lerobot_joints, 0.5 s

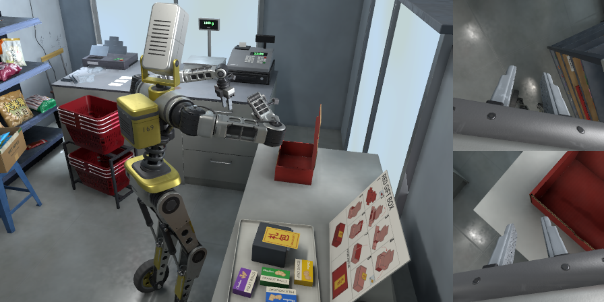R joints 78 38 -81 107 54 -82 62, 523 -132 1001, 50 0 -87, 9 -99 5, 36. L joints 73 42 -67 92 68 -95 49, 528 228 1003, 21 3 -98, 9 -100 -1, 36. Torso joints 460. Base. Camera -590 -1314 1801, 51 71 -49, 81 -58 1
{"right_j1.pos": 77.8, "right_j2.pos": 38.0, "right_j3.pos": -81.1, "right_j4.pos": 106.6, "right_j5.pos": 53.7, "right_j6.pos": -82.4, "right_j7.pos": 62.3, "right_grip.pos": 33, "left_j1.pos": 72.8, "left_j2.pos": 42.4, "left_j3.pos": -66.6, "left_j4.pos": 91.8, "left_j5.pos": 67.8, "left_j6.pos": -94.6, "left_j7.pos": 49.0, "left_grip.pos": 33, "t1.pos": 460.1, "forward.pos": 0.0, "left.pos": 0.0, "turn_left.pos": 0.0}

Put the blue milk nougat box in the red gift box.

{"right_j1.pos": 77.9, "right_j2.pos": 37.6, "right_j3.pos": -81.1, "right_j4.pos": 106.4, "right_j5.pos": 53.7, "right_j6.pos": -82.6, "right_j7.pos": 62.5, "right_grip.pos": 33, "left_j1.pos": 72.7, "left_j2.pos": 42.8, "left_j3.pos": -66.5, "left_j4.pos": 92.0, "left_j5.pos": 67.8, "left_j6.pos": -94.5, "left_j7.pos": 49.0, "left_grip.pos": 33, "t1.pos": 460.1, "forward.pos": -4.4, "left.pos": 0.0, "turn_left.pos": -0.9}
